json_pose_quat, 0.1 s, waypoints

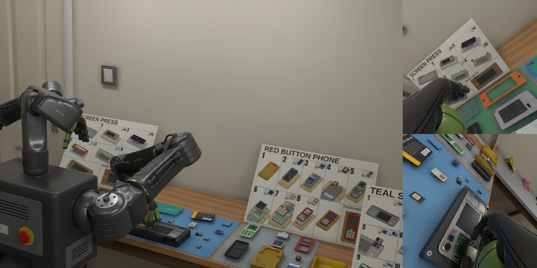R 398 -102 24, -13 4 -99, -6 -100 -3, 17, tips 17 24 107, 17 69 108, 7 44 67, -10 41 60, -22 41 54. L 473 236 246, 0 0 -100, -100 0 0, 96, tips 15 12 123, 21 -106 124, 4 -106 125, -13 -107 122, -28 -104 102. Base. Camera -855 -837 726, 89 39 -25, 41 -91 6
{"right": {"position": [0.398, -0.102, 0.024], "rotation": [0.016, -0.997, 0.028, 0.064], "gripper": 0.017, "thumb": [0.017, 0.024, 0.107], "index": [0.017, 0.069, 0.108], "middle": [0.007, 0.044, 0.067], "ring": [-0.010, 0.041, 0.060], "little": [-0.022, 0.041, 0.054]}, "left": {"position": [0.473, 0.236, 0.246], "rotation": [0.001, 0.708, -0.707, -0.001], "gripper": 0.096, "thumb": [0.015, 0.012, 0.123], "index": [0.021, -0.106, 0.124], "middle": [0.004, -0.106, 0.125], "ring": [-0.013, -0.107, 0.122], "little": [-0.028, -0.104, 0.102]}, "base": [0.000, 0.000, 0.000]}

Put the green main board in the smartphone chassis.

{"right": {"position": [0.398, -0.104, 0.023], "rotation": [0.016, -0.998, 0.027, 0.062], "gripper": 0.003, "thumb": [0.017, 0.026, 0.105], "index": [0.018, 0.064, 0.107], "little": [-0.021, 0.040, 0.055]}, "left": {"position": [0.472, 0.236, 0.246]}, "base": [0.001, 0.000, 0.000]}
